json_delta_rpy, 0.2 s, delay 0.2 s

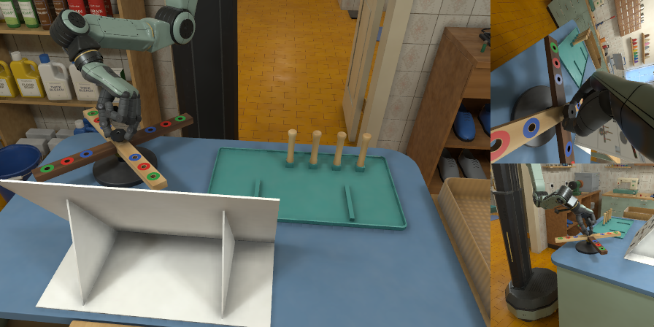R 524 -333 960, 41 -22 -89, 46 89 -1, 17, tips 19 31 148, 20 82 150, 8 53 86, -13 48 77. Camera 1379 -249 1480, -76 21 -61, 27 96 0

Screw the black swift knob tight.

{"arm": {"position": {"x": 1.1, "y": -0.2, "z": 0.8}, "rotation": {"roll": 1.8, "pitch": 1.3, "yaw": -15.6}, "grip": 0.02, "middle": {"middle_x": 0.0, "middle_y": 0.1, "middle_z": -2.4}, "ring": {"ring_x": 0.0, "ring_y": 0.5, "ring_z": -1.8}}}
